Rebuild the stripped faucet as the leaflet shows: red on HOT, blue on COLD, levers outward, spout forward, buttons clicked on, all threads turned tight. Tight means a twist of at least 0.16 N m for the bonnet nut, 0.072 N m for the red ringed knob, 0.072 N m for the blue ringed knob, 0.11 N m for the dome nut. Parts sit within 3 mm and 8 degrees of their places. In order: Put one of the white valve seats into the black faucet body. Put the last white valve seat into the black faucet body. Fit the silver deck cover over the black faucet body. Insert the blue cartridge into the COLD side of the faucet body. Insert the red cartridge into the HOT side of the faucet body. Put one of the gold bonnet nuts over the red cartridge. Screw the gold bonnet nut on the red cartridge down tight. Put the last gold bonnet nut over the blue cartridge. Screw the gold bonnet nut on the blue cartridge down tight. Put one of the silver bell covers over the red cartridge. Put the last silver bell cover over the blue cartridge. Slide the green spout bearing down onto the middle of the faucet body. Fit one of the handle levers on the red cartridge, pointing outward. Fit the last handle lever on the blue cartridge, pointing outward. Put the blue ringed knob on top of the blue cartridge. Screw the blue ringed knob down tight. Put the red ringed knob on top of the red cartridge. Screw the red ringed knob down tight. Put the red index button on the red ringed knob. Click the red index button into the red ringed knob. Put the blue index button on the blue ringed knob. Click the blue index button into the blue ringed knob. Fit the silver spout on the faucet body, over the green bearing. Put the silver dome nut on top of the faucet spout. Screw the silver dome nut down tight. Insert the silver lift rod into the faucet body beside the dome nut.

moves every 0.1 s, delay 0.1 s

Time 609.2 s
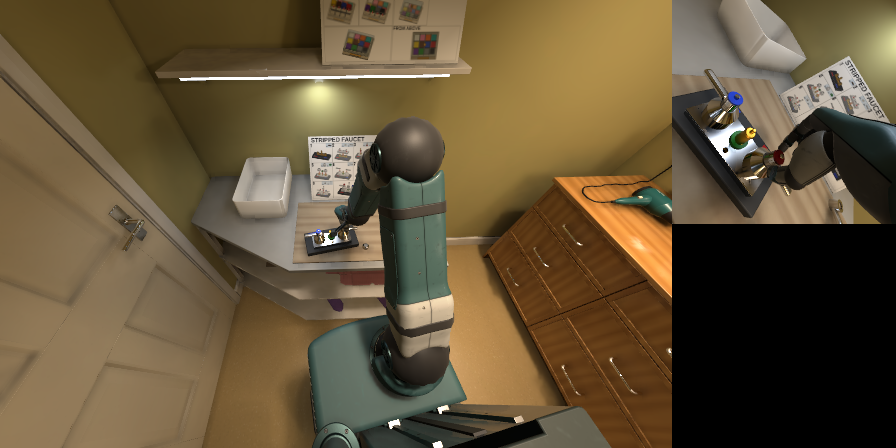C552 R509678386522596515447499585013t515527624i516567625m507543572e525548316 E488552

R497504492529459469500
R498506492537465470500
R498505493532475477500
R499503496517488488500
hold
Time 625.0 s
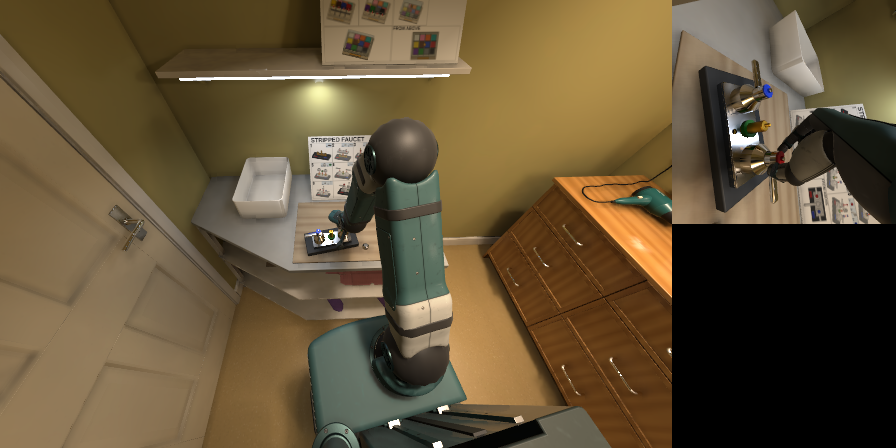C552 R509679385530592527432501574009t515529625i516563625m506543574e524549317 E488552

R503499503490523516500t501511498i500497499m500501498
R505498504486537525500t502512498i501496498m500500497
R505499504488545531500i501494498m500500497
R506500502492547533500t502511497i501493498m500500497
R506501500498547535500t503512497i501492498m500500497
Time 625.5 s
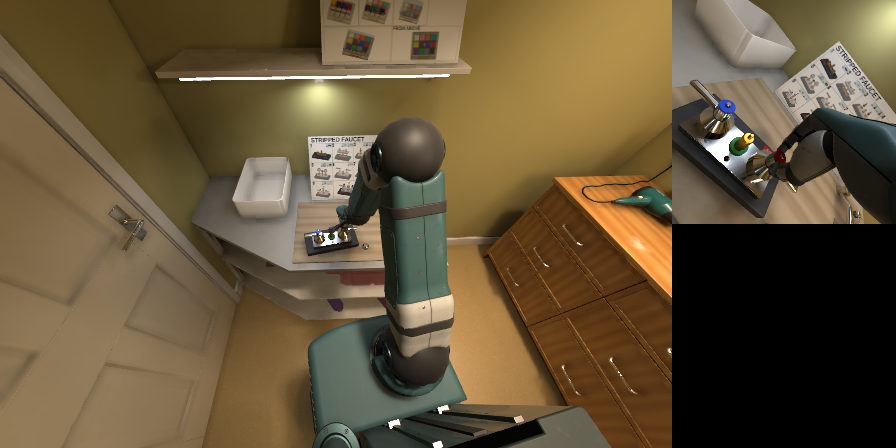C552 R509679385498600501483499598007t514531625i516562625m506543571e526548317 E488552

R507502498504545537500t503513496i501491497m500500497
R506503497512541540500t504514496i501490497m500500497
R506504495516535539500m500500497
R505503497512521525500m500500497
R503501499506508510500m500500497
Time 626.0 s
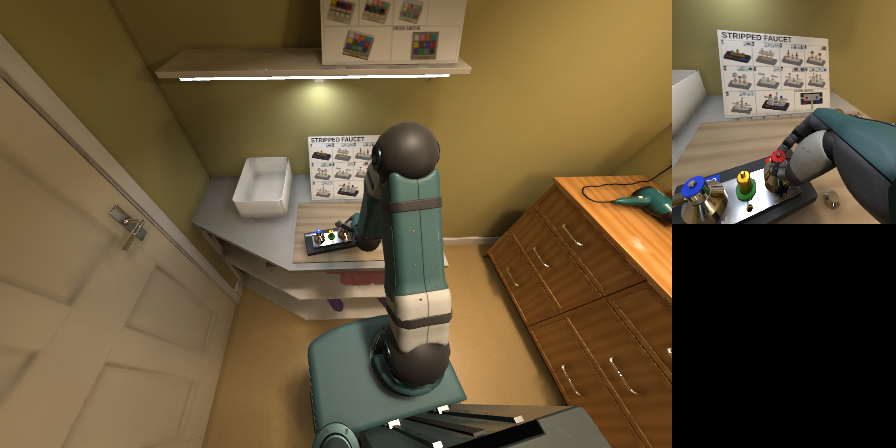C552 R510679385444575536554500584006t514532624i516562625m506544566e528555325 E488552

R501500500
R500500501500500500500m500501498
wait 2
Rt503511497i501493498
Rt501504499i500498499
Rt500499500i500501500
Rt500497500i500503500
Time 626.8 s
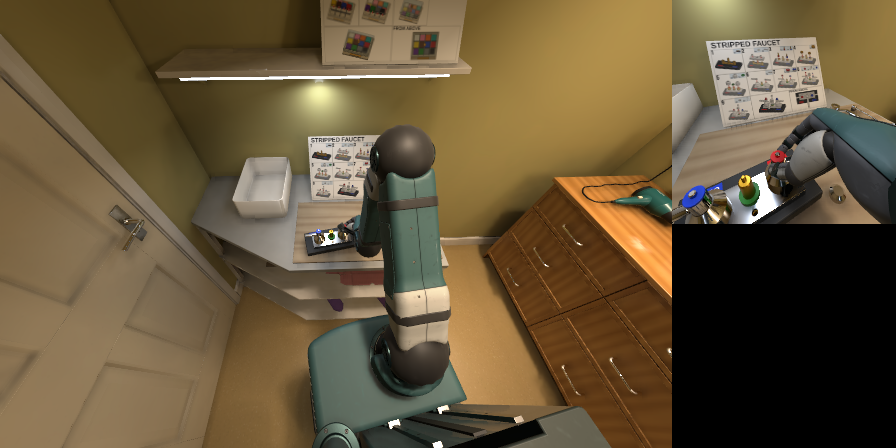C552 R510679385443573538556500583008t514531625i515562625m506545563e528556326 E488552

Rt500497500i500504500
Ri500503500
Ri500501500
Rt501498500i500499500m500499501
R500500500499498497500t501499500i500500501m500499505
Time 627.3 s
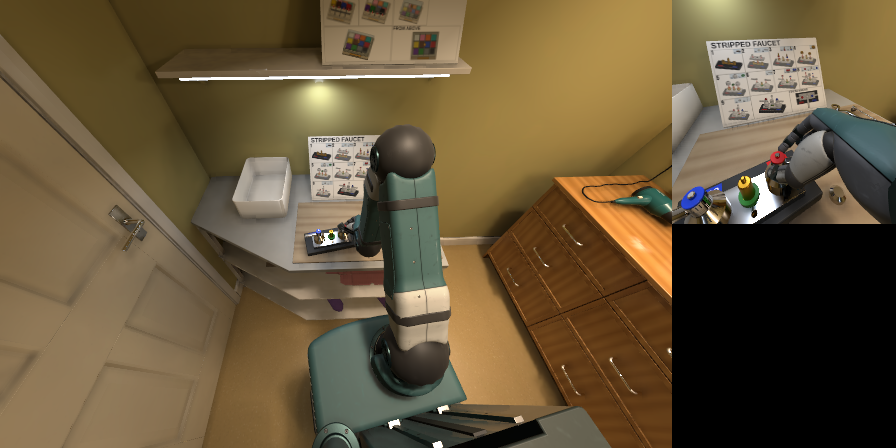C552 R510679385444573538555500583013t514527625i515566625m506545563e528556326 E488552

R498499502493489485500m500498507
R496497505487477472500i500501500m500500507
R495495504486469466500
R496496503490464466500m500501503
R495498502495462468500m500500502
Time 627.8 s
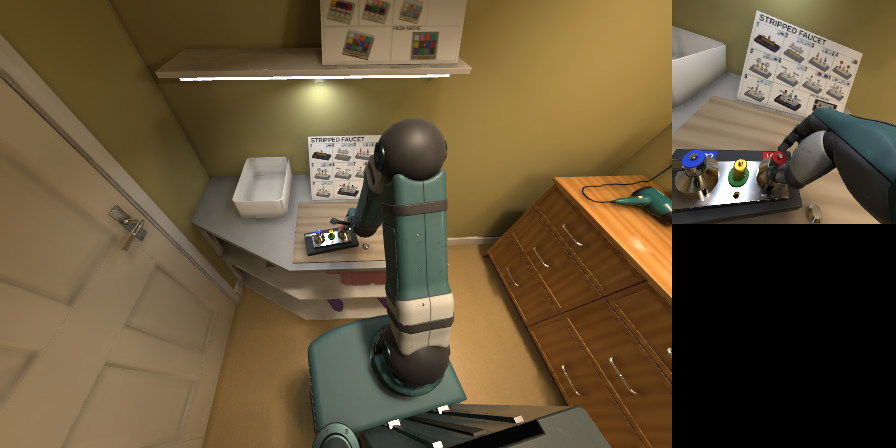C552 R510679386474597506516498599014t515527625i516567625m506544572e528549318 E488552

R494499501500460470500m500500502
R494499499505459471500m500500502
R494500498509459472500
R495501496513460473500
R496502495516464475500
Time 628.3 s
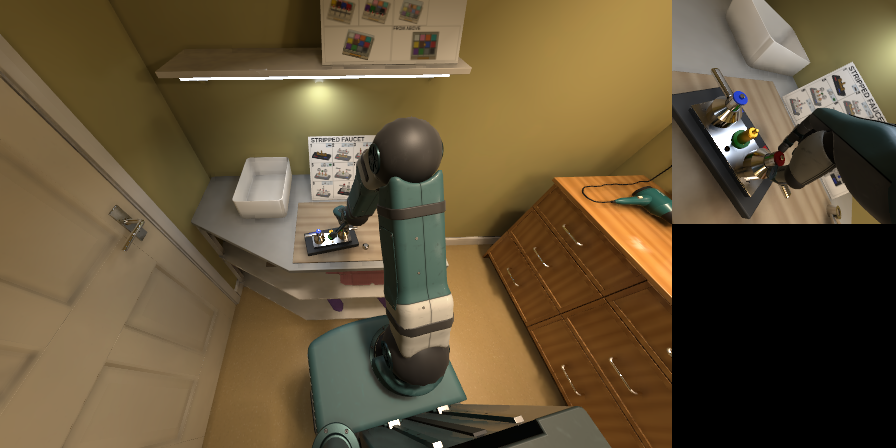C552 R509679385523596516445499584014t515527625i516567625m506543574e525549316 E488552

R497501496511478484500
R499500499505492494500
R500500500501499499500
hold
hold
hold
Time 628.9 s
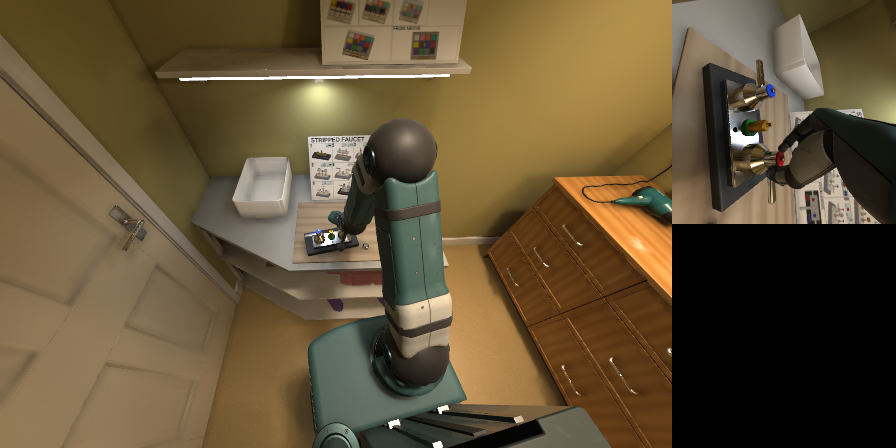C552 R509679385531590531429500571014t515527625i516567625m506543574e524549317 E488552

R500500500499501501500t501506500i500496500
R500500501498502502500
R500500501498503502500i500496500
R500500501498503502500t500500499i500496500
R500499501498504503500i500496500
R501499502496508506500t500506498i500498499
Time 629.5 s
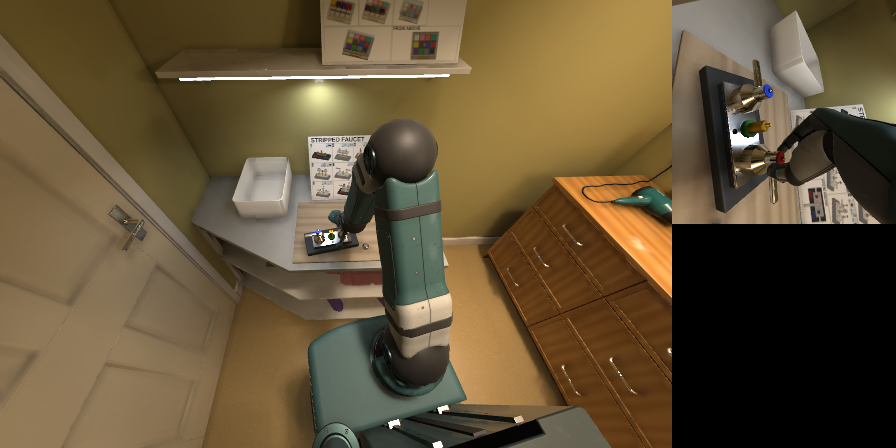C552 R508679385530592527433500574009t515529625i516562626m506543574e524549317 E488552

R503499503490522516500t501512498i501494498m500500498
R505499504486537525500t502516496i502490496m500500497
R506499504487545531500t502515496i501489496m500500497
R506500502492547533500m500500497
R506501500499547535500t503514496m500500497
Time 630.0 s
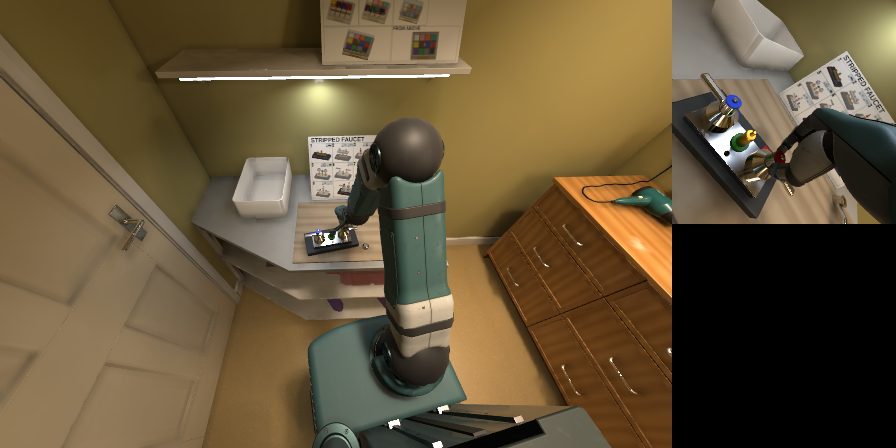C552 R509679385499600500482499598007t514531624i516561625m507544571e527549317 E488552

R507502498505545537500i502490497m500500497
R506504496512541539500m500500497
R506505495516535539500
R504503497512521526500t504514496m500500497
R502501499
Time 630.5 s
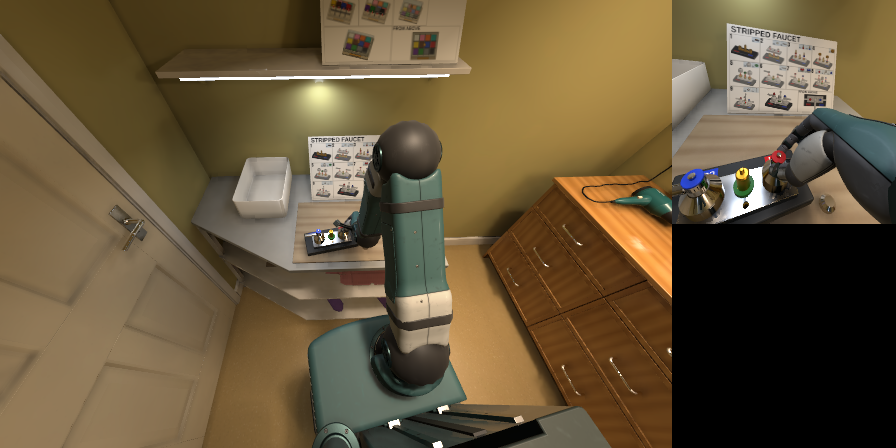C552 R510679385448580531549498587007t513531624i516561625m507544567e528554324 E488552

Rm500500497
hold
Rt503511497i501492497
Rt501504499i500497499m500500501
Rt500499500i500501500
Rt500497500i500503500
Rt500497500i500503500
hold
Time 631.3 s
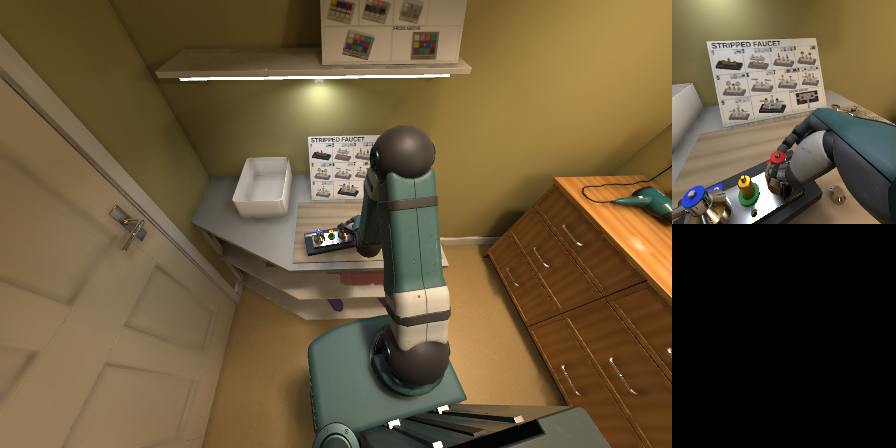C552 R510679385444573538555499583011t514528624i516563625m507544565e528556326 E488552

R500500500499498498500
R498499502492489485500t501499500m500500503
R496497505486477472500i499501500m500500505
R496495505487469466500i499502500m500500506
R496496503490464466500m500500502
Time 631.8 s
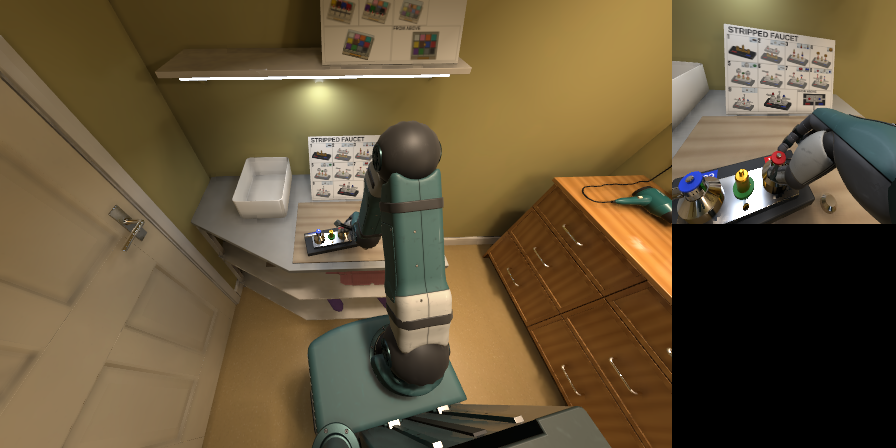C552 R510679386455587522541498591013t514527624i516565625m507544568e528552321 E488552

R495498502495461468500m500500502
R494499501500460470500m499500502
R494499499505459471500
R494500497508459472500t501500500m500500502
R495501496513460473500m500500502
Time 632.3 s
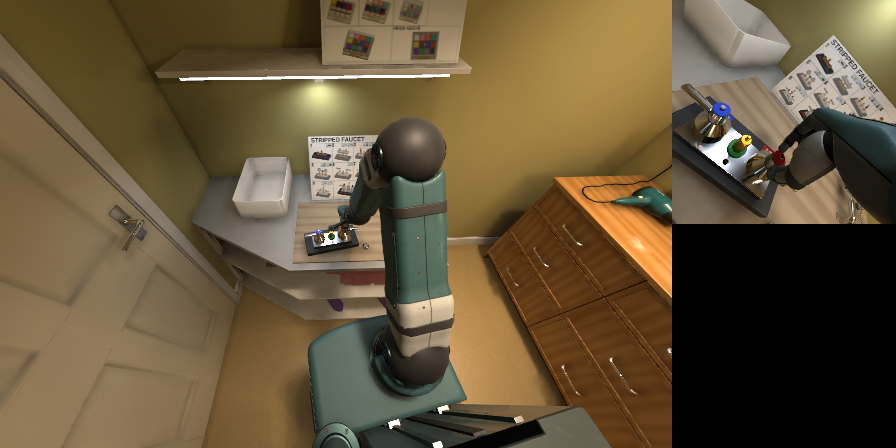C552 R509679386506600503472499596014t514526624i515567625m506543572e526548317 E488552

R496502495516464475500
R497502496512478485500
R498501499505492494500
R500500500
hold
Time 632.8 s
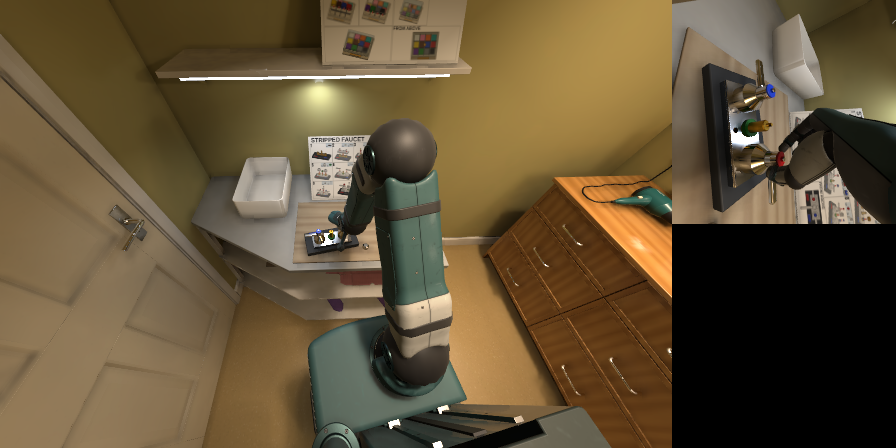C552 R509679385532590531429500571014t515526624i515567625m506543574e524549317 E488552

hold
hold
R500500500499501501500t500505500i500497500
R500500501498502501500
R500500501498503502500t500505500i500497500
R500500501498503502500t500499500i500496501
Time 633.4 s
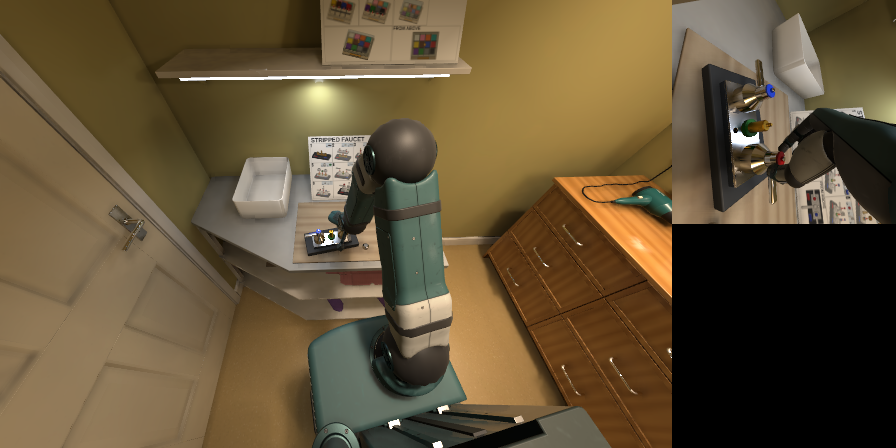C552 R509679385531590529430501572011t515529625i515565625m506543574e524549317 E488552

R500499501498504503500
R501499502496509506500i500495500
R503499503490523516500i501493500
R504499504486537525500t500502499i500497499
R506499503487545531500t500507498i501493497m500500499
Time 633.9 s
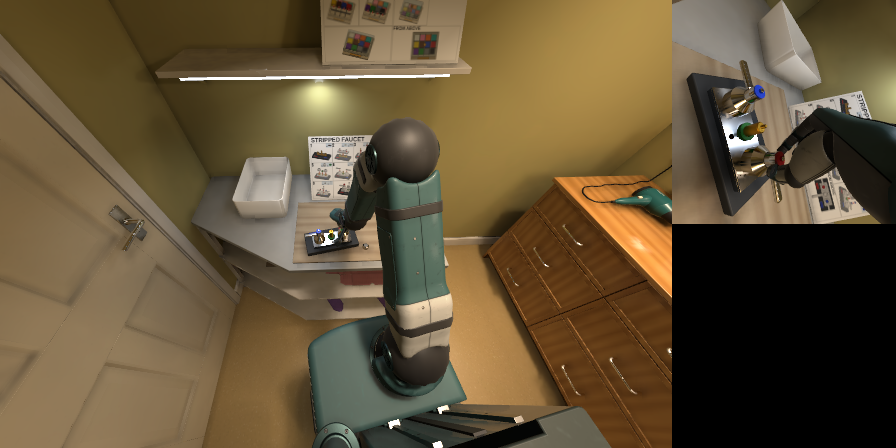C552 R509679385523596516445499583010t515528625i515561626m506543574e525549317 E488552

R507500501492547533500t501512497i502489496m500500497
R507501499499547535500t502514496i502486495
R507502497505545537500m500500497
R506503495511541539500t503513497m500500497
R506504494516535539500m500500497
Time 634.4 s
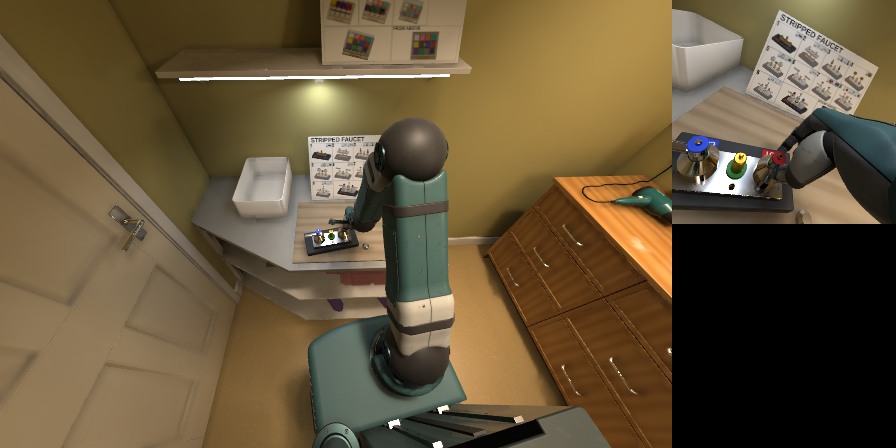C552 R509679386468594510525498597007t514530624i516560625m506544571e528550319 E488552

R504503496512521526500m500500497
hold
Rm500500497
hold
hold
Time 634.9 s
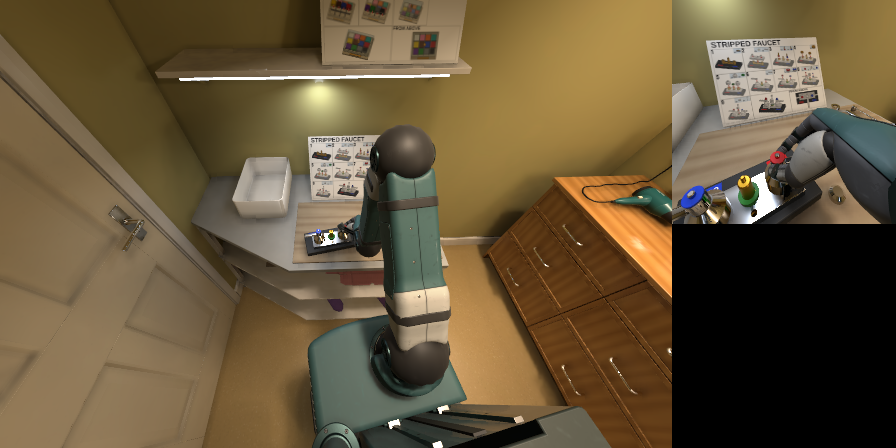C552 R510679385444574538555500583007t514530624i516560625m506544567e528556326 E488552

Rt502507498i501494498
Rt500501500i500500501m500500501
Rt500498500i500502500
Rt500496500i500504500
Rt500496500
hold
Rt501501500i500503500m500500502
hold
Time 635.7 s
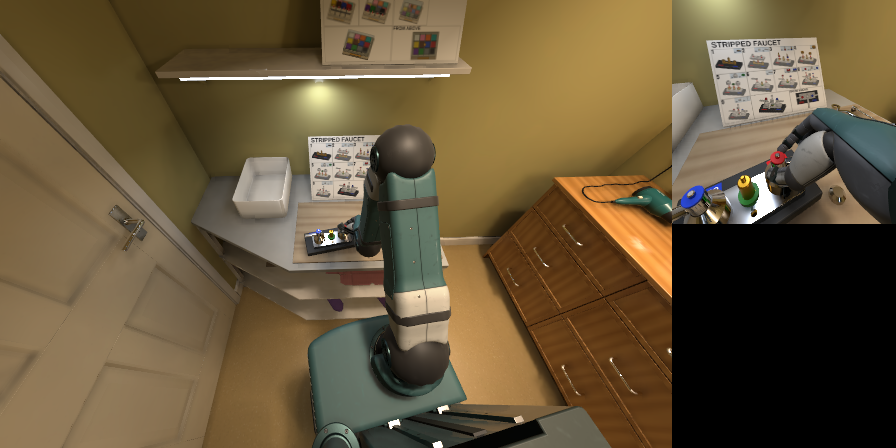C552 R510679385444574538555499583014t514525624i516564626m506544567e528556326 E488552

R499499501496494492500m500500502
R497498503489483478500m500500502
R496496504486472468500m500500502
R496495503488466466500m500500502
R495496502493463467500m500500502
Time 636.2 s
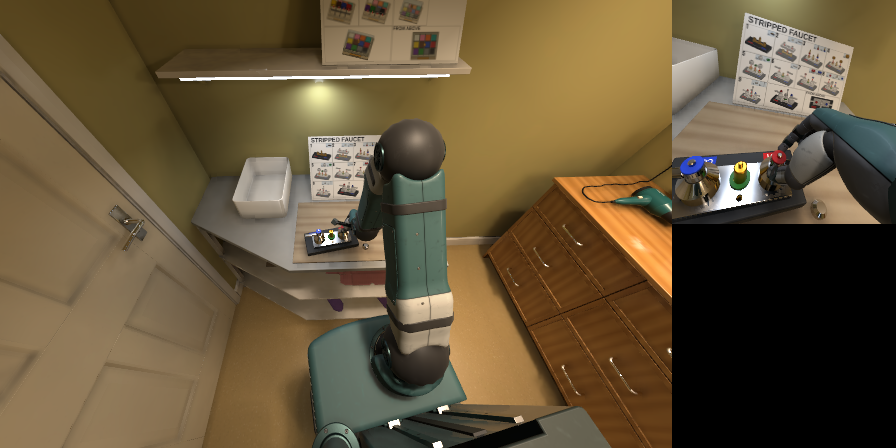C552 R510679385465593512529498596014t514527624i516567626m507544570e528551320 E488552

R494498501498461469500m500500502
R494499500502460471500m500500502
R494500499506459472500m500500502
R495501497511459473500m500500502
R495502495516461473500
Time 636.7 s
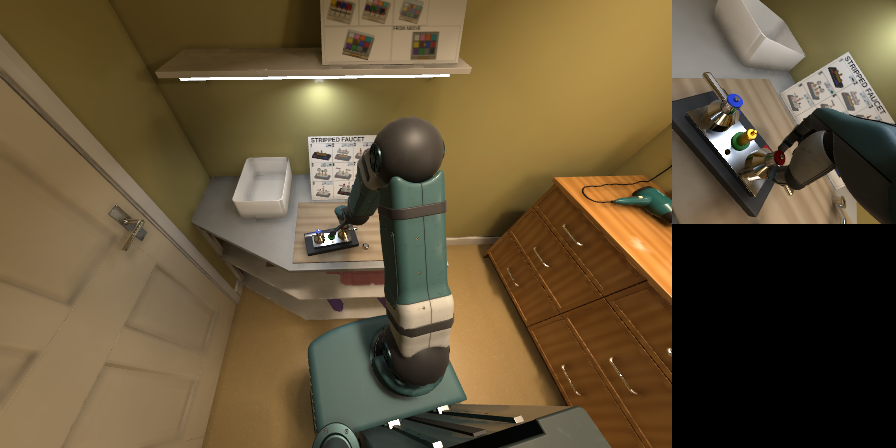C552 R509679385515599507458500591014t514527624i516567626m507544573e526548317 E488552

R497502495515470479500
R498501498508485489500
R499500500
hold
hold
R500500500499501501500t501505500i500494500
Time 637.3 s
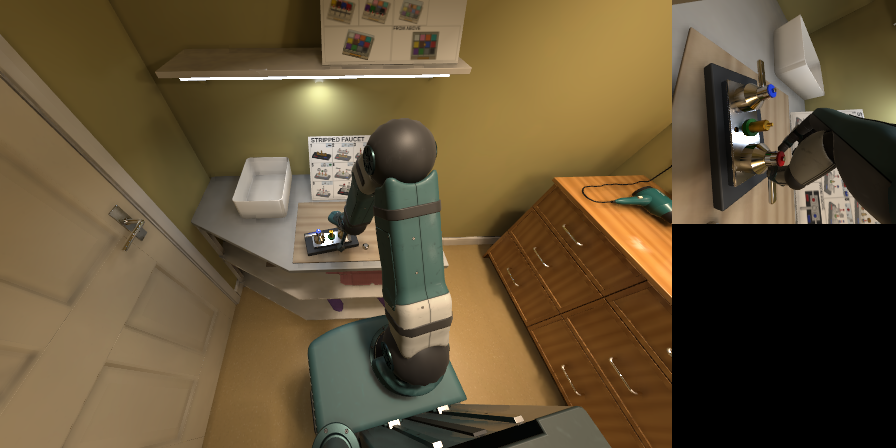C552 R509679385532590531429501571014t514527624i516567626m507544574e524549317 E488552

R500500500499502502500
R501499501498503502500i500493499
R501499501498503502500t500501500i500497499
R501500501497504503500t501505499i501492498m500500499
R501500501496509506500t501510497i502488496m500500497
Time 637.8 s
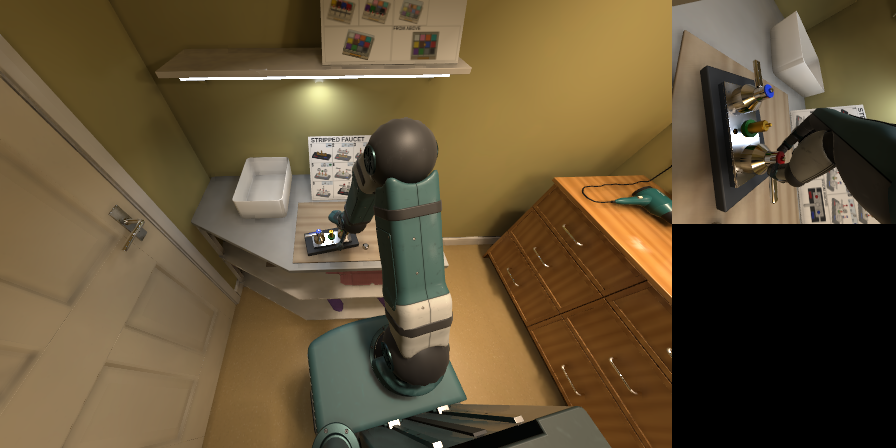C552 R509679385530591527432501573009t515530625i515562626m507544574e524549317 E488552

R503499502490523516500t501513496i502486495
R505499504486537525500m500500497
R506499503487545531500i502486496m500500497
R507499501492547533500t502513497m500500497
R507500499499547535500m500500497
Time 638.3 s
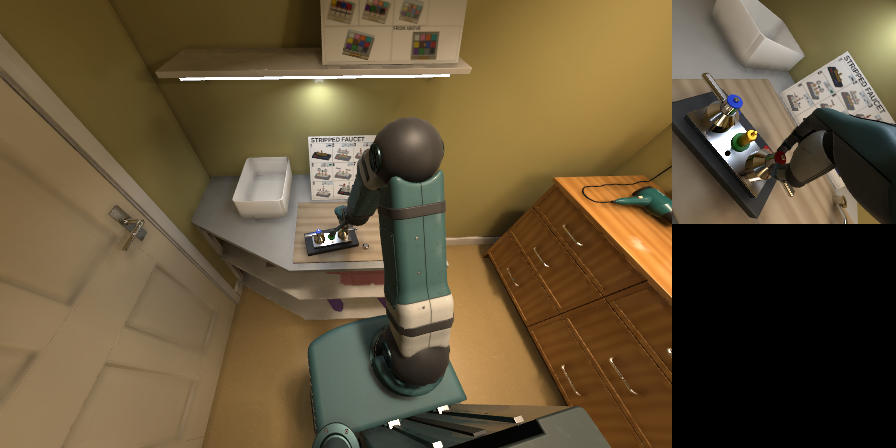C552 R509679385499600501482499598007t513531624i516561625m507544569e527549317 E488552

R507502497505545537500
R507504495511541540500t505513496m500500497
R507505494515535539500
R505504496512521526500t508512496m500500497
R502502499
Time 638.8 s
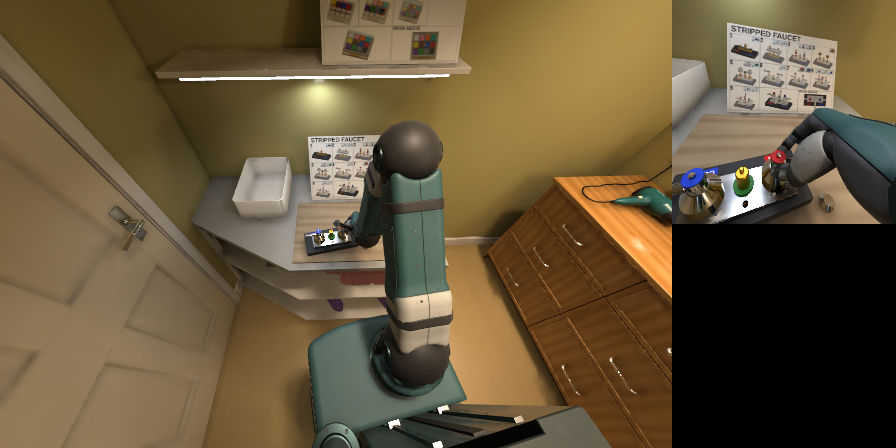C552 R510679384446577534553499585006t511532624i516561626m507544565e528555325 E488552

hold
Rt506512497m500501498
R500500500500500500500t503509498i501490497m500501499
Rt500503499i500497499
Rt499499500i500501500m500499501
Rt500497500i500503500
Rt500496500i500504500
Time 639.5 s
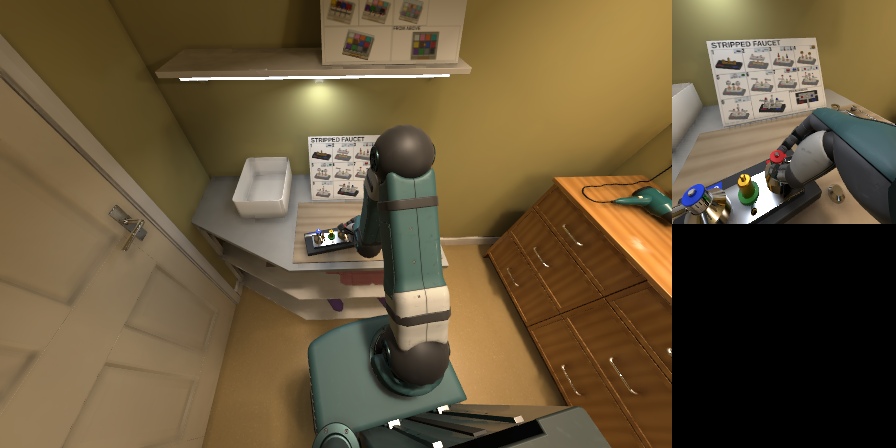C552 R510679385444573538555499583010t513529624i515563626m507544564e528556326 E488552

hold
Rt501500500i500504500m500500502
Rt501500500m500500505
R500499501499498498500i500501499m500499507
R498498503493489485500t501499501m499500506
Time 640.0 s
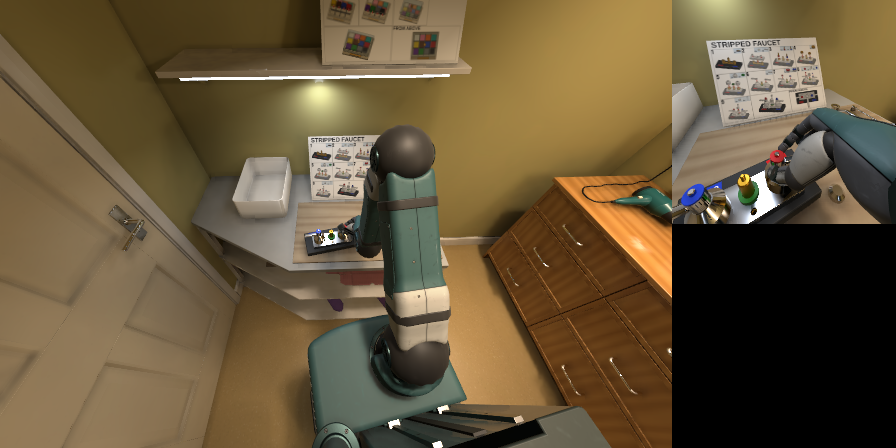C552 R510679385444574538555499583014t514527624i515568626m507544567e528556326 E488552

R497497505486477472500m499500502
R496496504486469466500m500500502
R495496503490464466500m500500502
R494497502496461468500
R494498501500460470500m500500502
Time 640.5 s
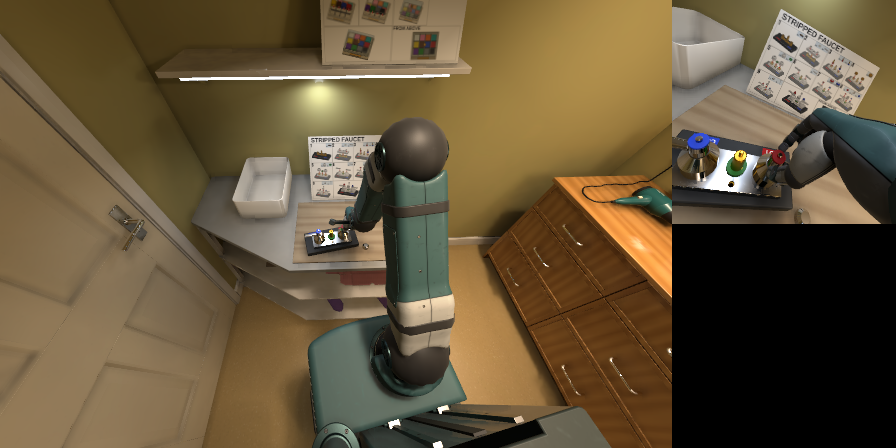C552 R510679385480598503509499600014t515526625i515568625m506543572e528549318 E488552

R494500499504459471500
R495501498508459472500
R495501496514460473500m500501501
R496501495516464476500
R497501496511478485500
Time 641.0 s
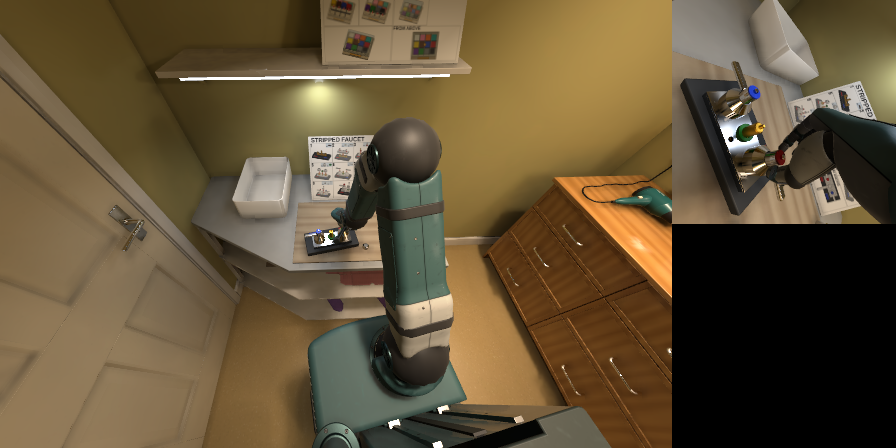C552 R509679385529592525435500576015t515526625i515568625m507543574e524549317 E488552

R499501499505492494500
hold
R500500500500500500500
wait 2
R500500500499501501500t501506500i500497501
R500500500498502502500
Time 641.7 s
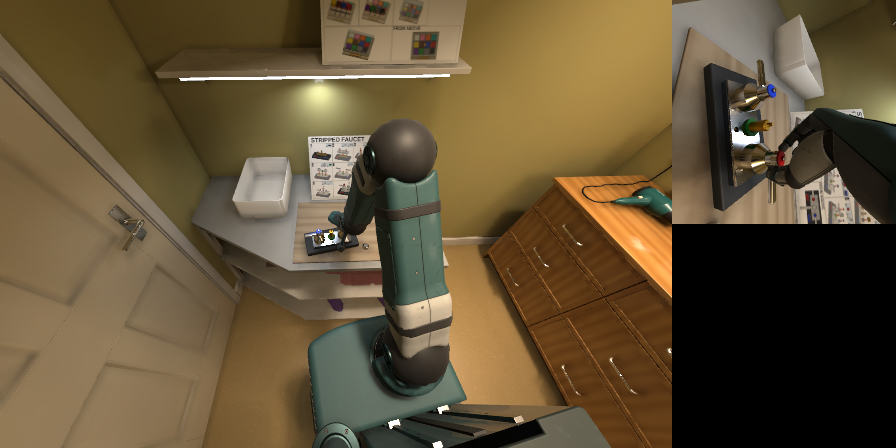C552 R509679385532590531429500571015t515526625i515568625m507544574e524549317 E488552

R500500500498503502500t500506500i500495500
R500500501498503502500t500501500i500493500
R501499501498504503500i500493499
R501499502496509506500t501506498i501495498m500500499
R503499503490523516500t501513497i501491497m500500497
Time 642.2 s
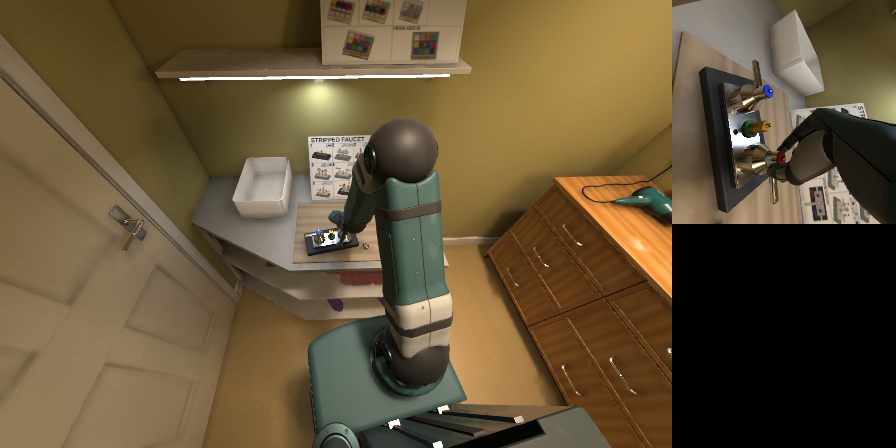C552 R509679385529592525434500575009t515530625i515562626m506544574e524549316 E488552

R505499504486537525500t501517495i502488496
R506499503488545531500t502515495m500500497
R506500502492547533500m500500497
R507501499498547535500t506514496m500500497
R507502497504545537500i502488496m500500497
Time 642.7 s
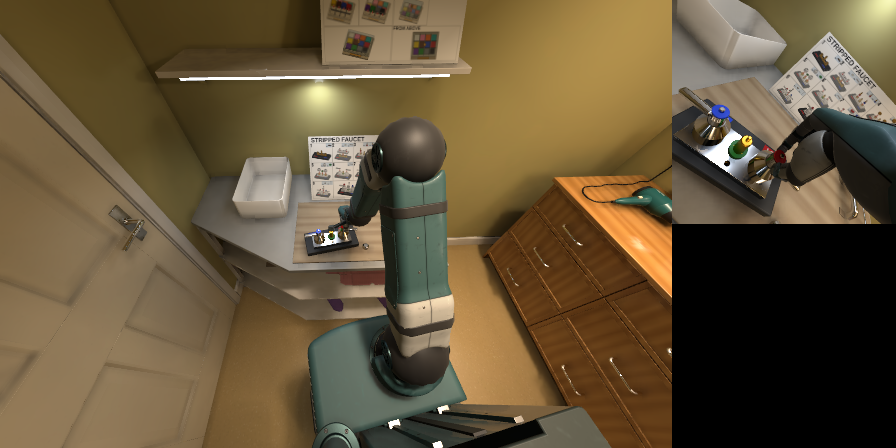C552 R509679385486599501500499600005t510533624i516561625m507544570e527549318 E488552

R505503496512541539500
R505504495516535539500t510513497m500500497
R504503497512521526500
Rm500500497
R501500500502501502500
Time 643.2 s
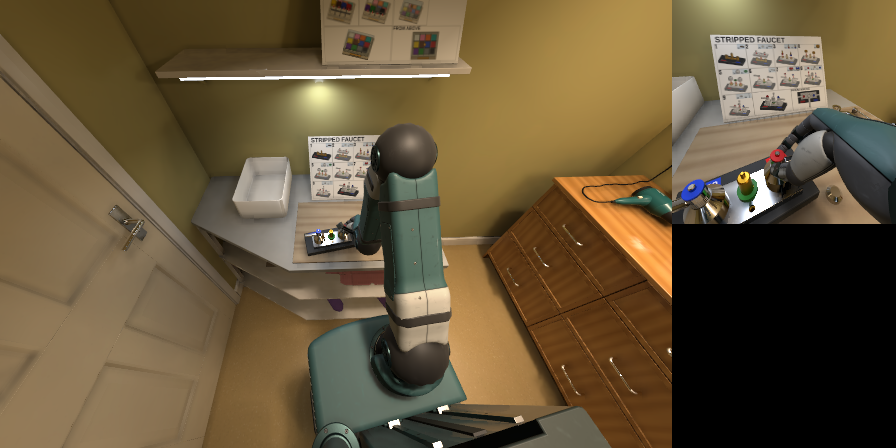C552 R510679384444575536554500584006t512533624i516562626m507544566e528555325 E488552

R500500501i501488496m500500497
hold
Rt506510497i501491497m500501499
Rt502504499i501497499m500500501
Rt500499500i501501500
Rt500497500i500503500
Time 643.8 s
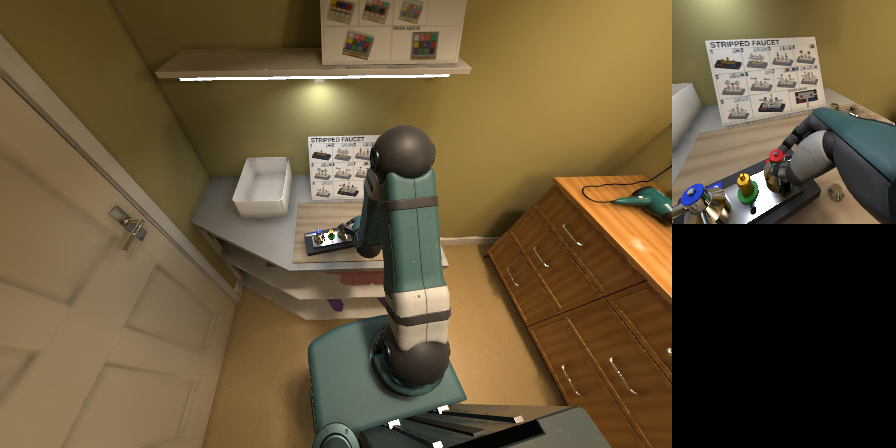C552 R510679384443573538556500583007t513532624i516562625m507545563e528556326 E488552

Rt501496500i500505500
Rt501497500
Rt501498500i500502500
Rt501498500m500500502
R500500500499498497500m500499506
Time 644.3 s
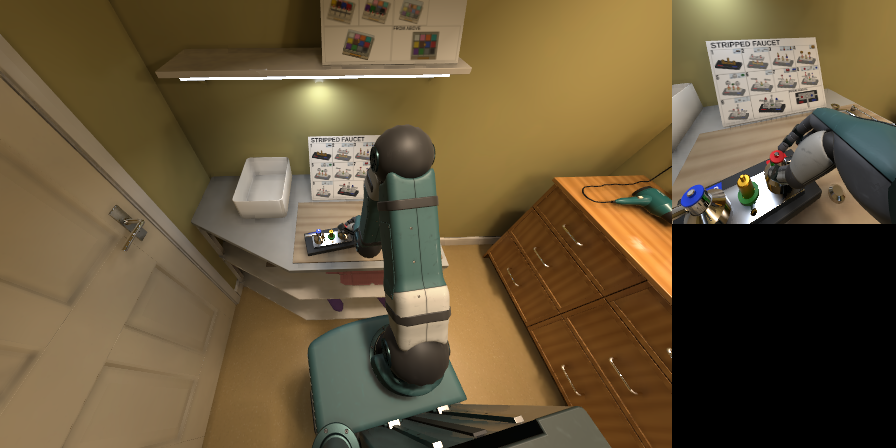C552 R510679385444573538555500583014t513527624i516567625m507544564e528556326 E488552

R498498502493489485500t501499500i499500500m500499507
R496497505486477472500t501500500m499500506
R495495505486468466500t501500500m499500504
R495496503490464466500t501500500
R495497502496462468500m500500502
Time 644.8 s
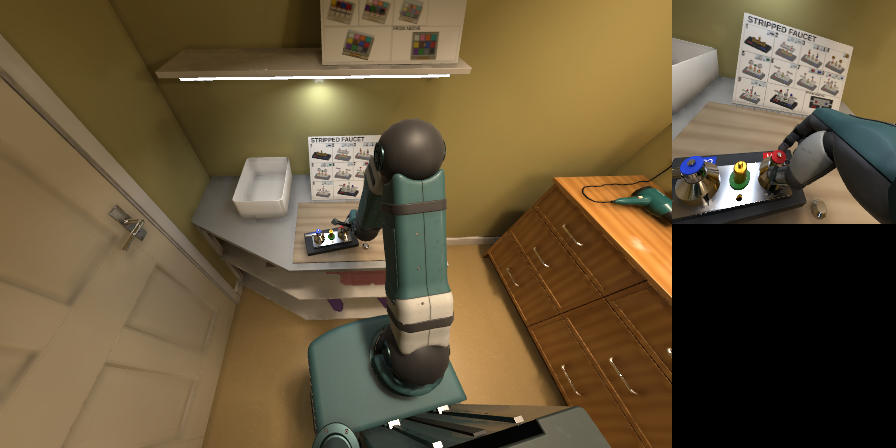C552 R510679385464593512529498596014t514526624i515567625m506543572e528550319 E488552

R495499501500460470500
R494500499504459471500
R494500497508459472500
R495501496514460473500
R496502495516464476500
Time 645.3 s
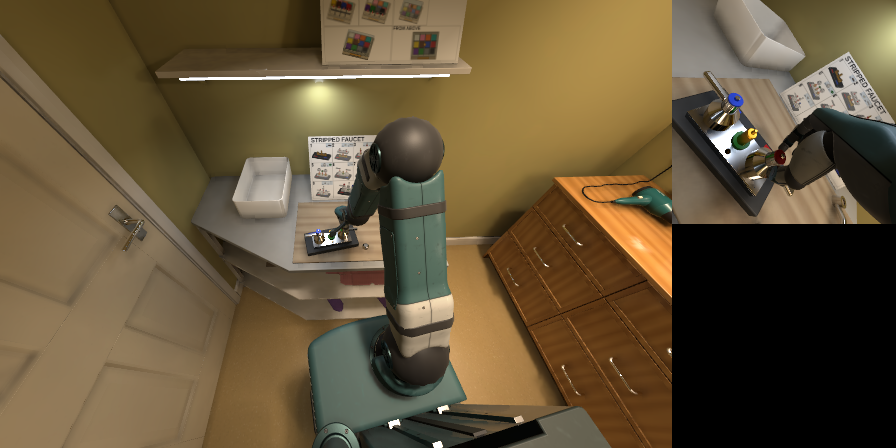C552 R509679385515599507458500591014t515526624i515567625m506543574e526548316 E488552

R497501497511478484500
R499500499505492494500
hold
R500500500500500500500
hold
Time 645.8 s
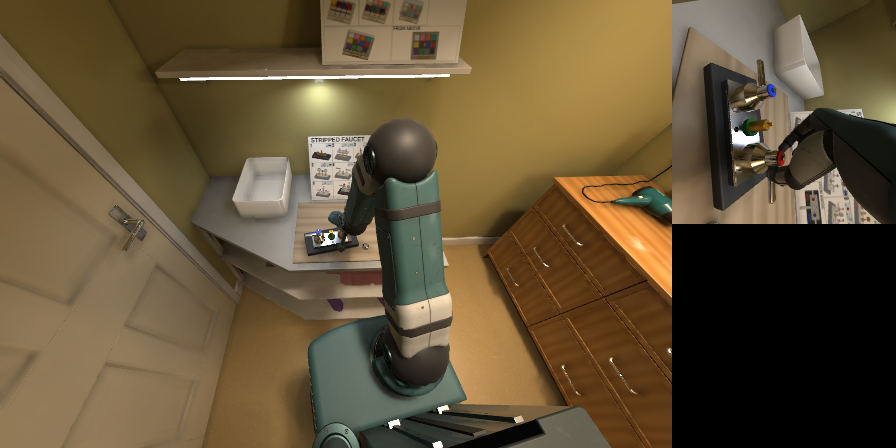C552 R509679385532590531429500571014t515526624i515567625m506543574e524549317 E488552

hold
R500500500499501501500t500505500i500495500
R500500500498502502500
R500500500498503502500t500505500i500495500
R501500500498503502500t500504500i500495500
R501500501498504503500t501502499i501496499
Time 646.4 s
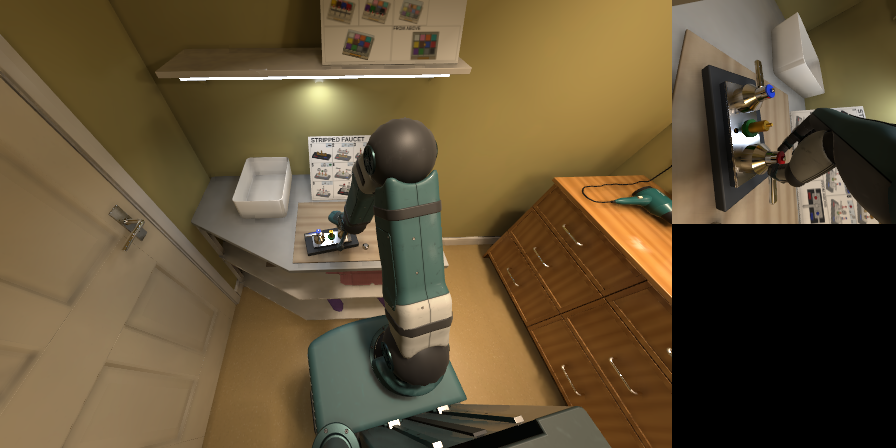C552 R509679385531591528431501573009t515530624i515564626m506543574e524549317 E488552

R501499502496509506500t501507498i501491497m500500498
R503499503490523516500t502512496i502487495m500500497
R505499504486537525500m500500497
R506499503487545531500t502513496i502487496m500500497
R506500501492547533500i502488497m500500497
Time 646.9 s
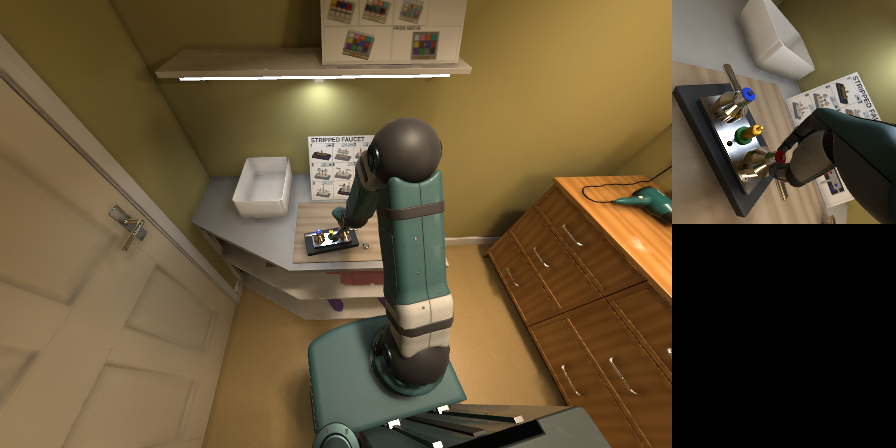C552 R509679385515599508458499591006t513531624i515561625m506543571e526549317 E488552

R506501499499546535500t505513497m500500497
R508502497504545537500
R507504495511542540500t508513497m500500497
R506505495516535539500
R504503496512521526500
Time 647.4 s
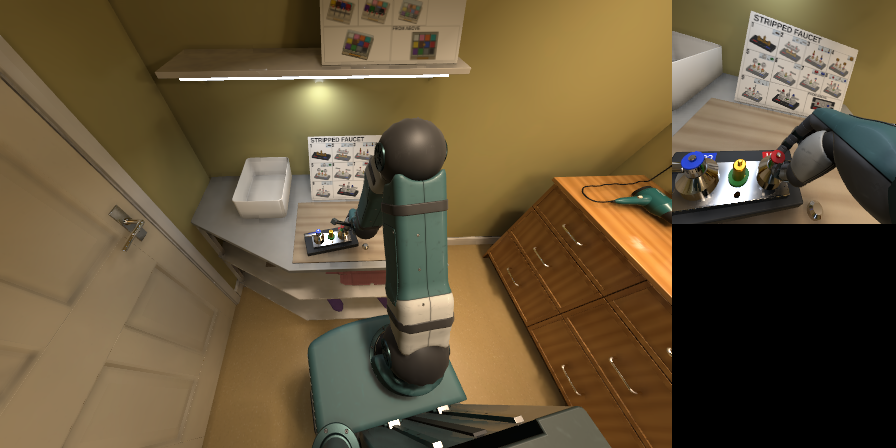C552 R509679385452584525545498589006t512532624i516562626m506544567e528554324 E488552

Rm500500497
hold
R500500501501500500500
Rm500501499
hold
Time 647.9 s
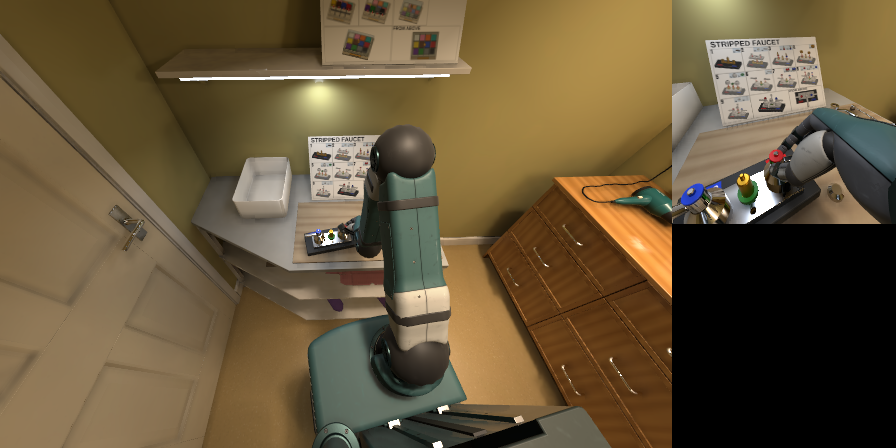C552 R510679384444573538556500583006t513532624i516562626m506544564e528556326 E488552

hold
Rt503506498i500494498
Rt499500500i500499500m500499500
Rt500498500i500502500
Rt500496500i500504500
Rt501496500i500505500
hold
Rt501499500i500502500m500500504
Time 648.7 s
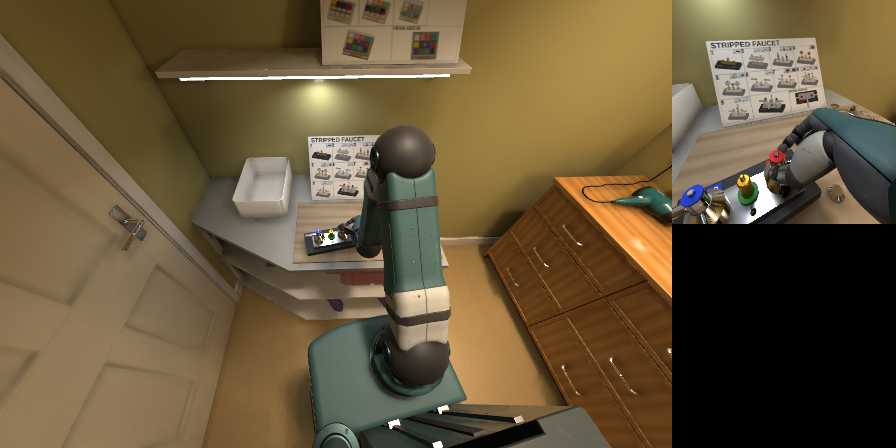C552 R510679385444573538556499583013t513527624i516566626m506544563e528556326 E488552

Rt502500500m500500506
R498499501496494492500m500501507
R497498504489482478500m500500504
R496496505486472468500m500500502
R496496504488466466500m500500502
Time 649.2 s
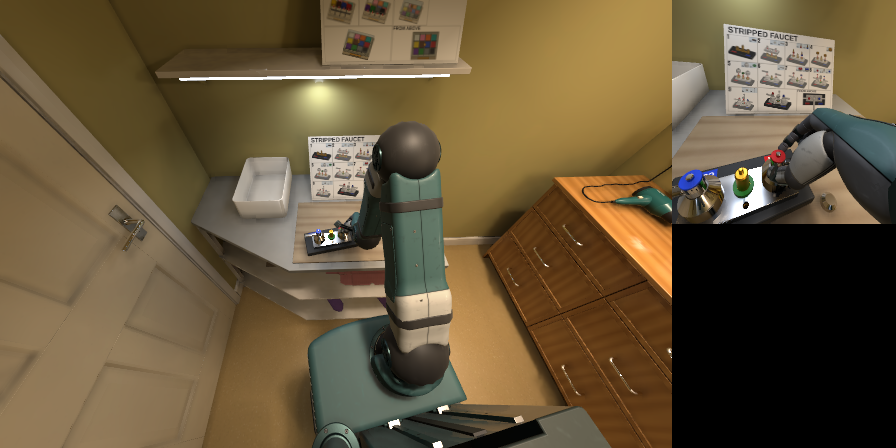C552 R510679385455587522541498591014t514527624i516568626m506544570e528553323 E488552

R495497503493463467500m500500502
R494498502497460469500m500500502
R494499500502459470500m500500502
R494499498507459472500m500500502
R495500497511460473500
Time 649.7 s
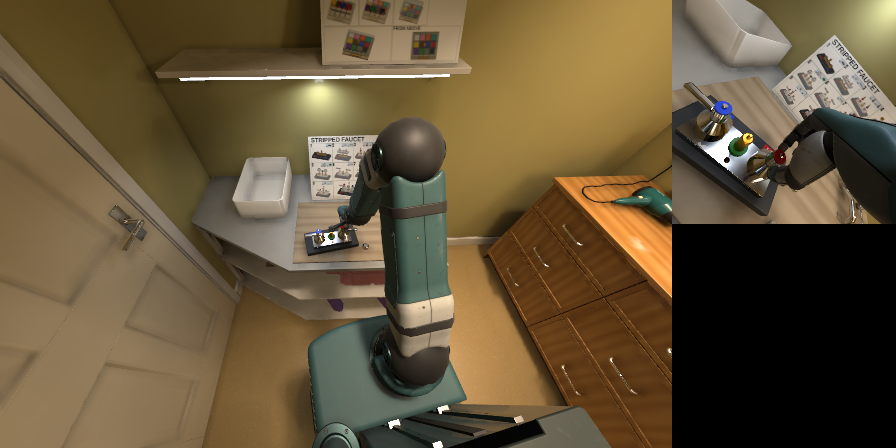C552 R509679385506600503471499596014t514527624i516568626m507543573e527549317 E488552

R495501496515461473500
R497502496514470479500
R498501497508485490500
hold
hold
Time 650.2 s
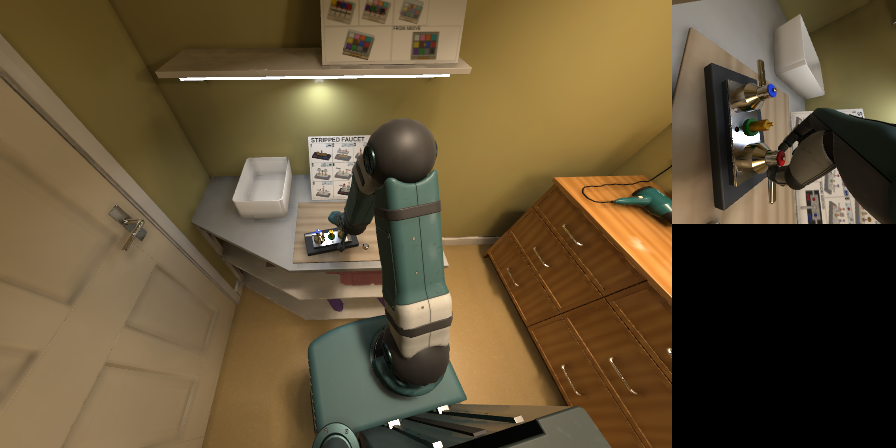C552 R509679385532590531429501571014t515527624i516568626m507543574e524549317 E488552

hold
R500500500499501501500t501504500i500494500
R500500501499502502500
R501500501498503502500t500504500i500494499
R501500500498503502500t500504500i500498499
R501499500497504503500t500503499i500494498
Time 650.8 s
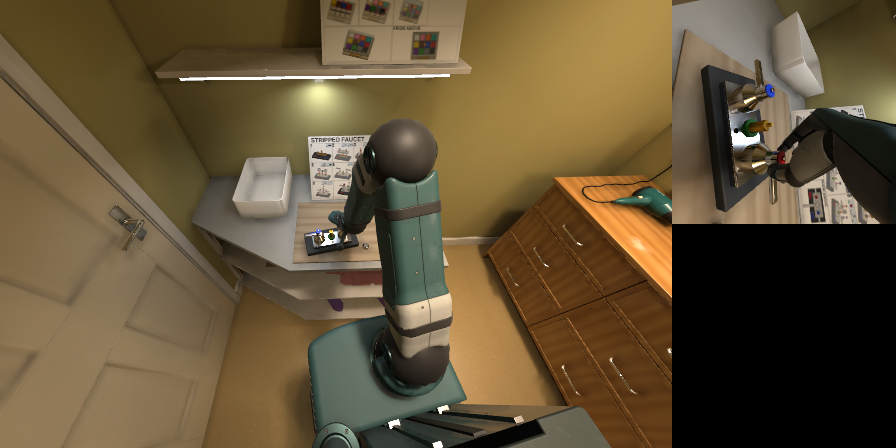C552 R509679385530591527432501573008t515531624i515563626m507543574e524549317 E488552

R501499501496508506500t501510497i502486496m500500498
R502499503491519513500t502516494i503479493m500500497
R504499504487531521500t502517494m500500497
R505499503488538525500i503480493m500500497
R506499501492539527500t504518494m500500497
